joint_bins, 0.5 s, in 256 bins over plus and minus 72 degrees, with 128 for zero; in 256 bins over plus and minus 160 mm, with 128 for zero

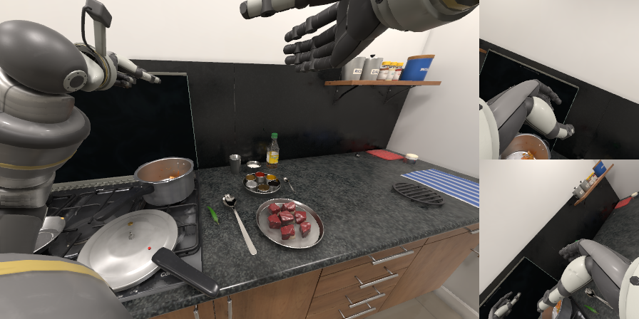R joints 116 18 -51 128 -131 80 -25, 430 131 542, 12 99 -7, 99 -13 -7, 81, tips 13 -10 103, 18 89 104, 3 90 105, -11 90 102, -24 88 86. L joints 41 74 32 136 34 -97 105, 464 450 506, 96 1 -27, -8 -94 -33, 28, tips 13 -10 104, 13 -66 105, 5 -36 62, -9 -34 55, -18 -33 50. Torso joints 222. Camera 212 48 479, 78 47 -41, 52 -86 0

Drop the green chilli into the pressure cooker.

128 128 128 128 128 128 128 255 128 128 128 128 128 128 128 128 128 128 128 128 128 128 128 108 111 141 133 130 143 88 73 128 127 128 128 129 128 128 128 128 128 128 128 128 128 128 128
